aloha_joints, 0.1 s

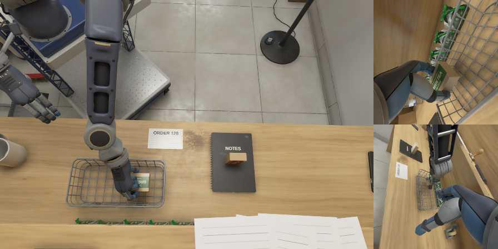R joints 14 1 -28 146 81 24 -116, 492 -289 1025, 0 0 -100, 100 0 0, 81, tips 13 -10 103, 18 89 104, 3 90 105, -11 90 102. L joints -26 65 22 74 84 -27 -119, 773 -265 849, 27 27 -92, -71 70 0, 49, tips 13 -10 105, 20 -72 105, 6 -72 105, -9 -36 47. Torso joints 561. Camera 903 -210 1571, -20 25 -95, 70 72 4
[-0.461, 1.130, 0.392, 1.291, 1.465, -0.479, -2.070, 0.61, 0.013, -0.010, 0.105, 0.020, -0.072, 0.105, 0.006, -0.072, 0.105, -0.009, -0.036, 0.047, 0.245, 0.014, -0.490, 2.548, 1.414, 0.427, -2.021, 1.00, 0.013, -0.010, 0.103, 0.018, 0.089, 0.104, 0.003, 0.090, 0.105, -0.011, 0.090, 0.102, 0.561]

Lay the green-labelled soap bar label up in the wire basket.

[-0.472, 1.191, 0.367, 1.265, 1.388, -0.450, -1.995, 0.43, 0.015, -0.042, 0.096, 0.019, -0.056, 0.104, 0.005, -0.055, 0.101, -0.009, -0.036, 0.047, 0.245, 0.014, -0.490, 2.548, 1.415, 0.427, -2.022, 1.00, 0.013, -0.010, 0.103, 0.018, 0.089, 0.104, 0.003, 0.090, 0.105, -0.011, 0.090, 0.102, 0.561]
